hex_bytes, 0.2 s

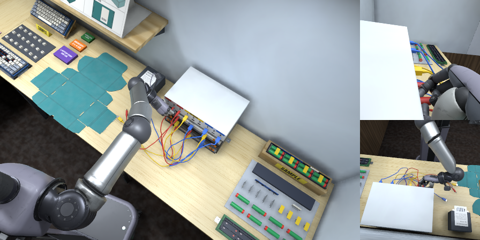R 24 952 532, 63 75 19, 42 -12 -90, 0, tips 3 34 87, 16 44 92, 6 38 52, -9 37 48. Base. Camera 1130, 5 89 45, 100 -5 0

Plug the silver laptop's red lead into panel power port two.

7F680C7F7800800800FFF7C36E88BD7AD94A90D7F37EB8507FF7EF83C800800800
